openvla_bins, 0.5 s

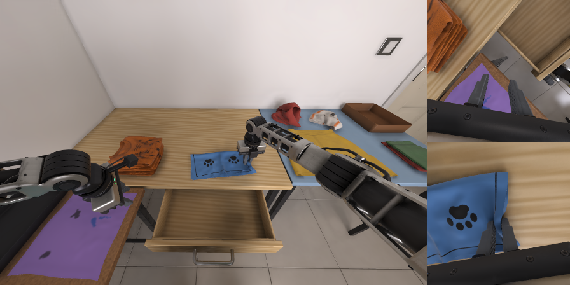R 158 91 671, 0 74 67, 99 -7 8, 12. L -270 165 440, 0 55 84, 49 73 -48, 36. Base. Head 0 42. Camera 1330, 0 -74 -67

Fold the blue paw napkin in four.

123 128 127 127 128 128 0 128 128 128 128 128 128 83 128 128 128 128 128
